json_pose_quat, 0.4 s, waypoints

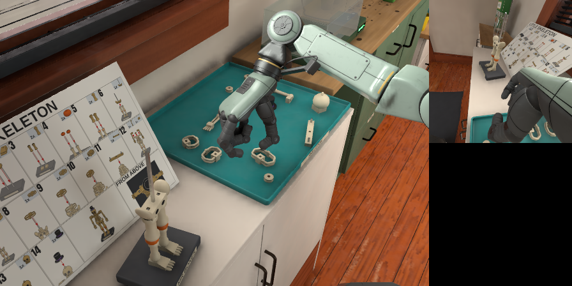R 441 78 107, -26 19 -95, 58 81 0, 23, tips 22 26 129, 23 83 131, 8 52 90, -13 48 80. Camera 165 718 694, 38 -68 -63, -87 -49 0
{"arm": {"position": [0.441, 0.078, 0.107], "rotation": [0.156, -0.303, -0.939, -0.051], "gripper": 0.023, "thumb": [0.022, 0.026, 0.129], "index": [0.023, 0.083, 0.131], "middle": [0.008, 0.052, 0.090], "ring": [-0.013, 0.048, 0.080]}}

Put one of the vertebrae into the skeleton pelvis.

{"arm": {"position": [0.423, 0.019, 0.053], "rotation": [0.182, -0.169, -0.968, -0.031], "gripper": 0.014, "thumb": [0.022, 0.030, 0.129], "index": [0.023, 0.082, 0.131], "middle": [0.007, 0.052, 0.090], "ring": [-0.014, 0.048, 0.080]}}
